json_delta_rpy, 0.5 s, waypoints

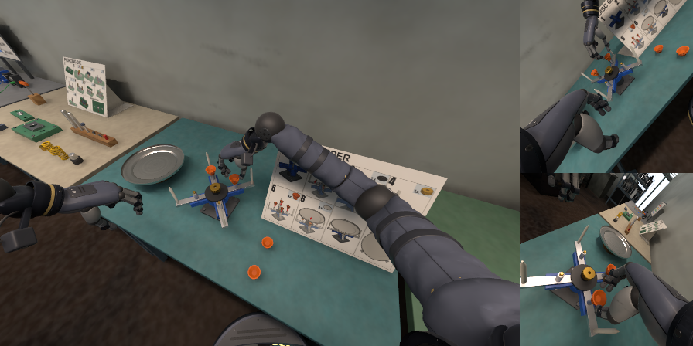R 546 61 156, 3 4 -100, 39 92 5, 33, tips 15 20 125, 24 68 126, 6 69 125, -10 43 56, -22 42 51. L 386 326 177, 6 0 -100, -71 70 -4, 46, tips 15 -16 125, 24 -77 126, 7 -77 126, -10 -40 66, -22 -39 60. Base. Head -3 46. Camera 131 -4 585, 69 -4 -72, -5 -100 0

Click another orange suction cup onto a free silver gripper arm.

{"right": {"position": {"x": -4.5, "y": -6.9, "z": 98.2}, "rotation": {"roll": -0.6, "pitch": 0.3, "yaw": 0.2}, "grip": 0.34, "thumb": {"thumb_x": 0.0, "thumb_y": 5.9, "thumb_z": -0.9}, "index": {"index_x": -0.6, "index_y": 2.0, "index_z": -0.8}, "middle": {"middle_x": 0.0, "middle_y": 2.1, "middle_z": -0.4}, "ring": {"ring_x": 0.1, "ring_y": -2.7, "ring_z": 9.8}, "little": {"little_x": 0.2, "little_y": -2.5, "little_z": 8.4}}, "left": {"position": {"x": -31.9, "y": -121.5, "z": -24.8}, "rotation": {"roll": -0.2, "pitch": 1.3, "yaw": -23.5}, "thumb": {"thumb_x": 0.1, "thumb_y": -0.3, "thumb_z": 0.0}, "index": {"index_x": 0.0, "index_y": -0.1, "index_z": 0.0}, "middle": {"middle_x": 0.0, "middle_y": -0.1, "middle_z": 0.0}, "ring": {"ring_x": 0.0, "ring_y": 0.1, "ring_z": -0.1}, "little": {"little_x": 0.2, "little_y": 0.1, "little_z": 0.0}}, "head": {"pan": 0.1, "tilt": 0.0}}
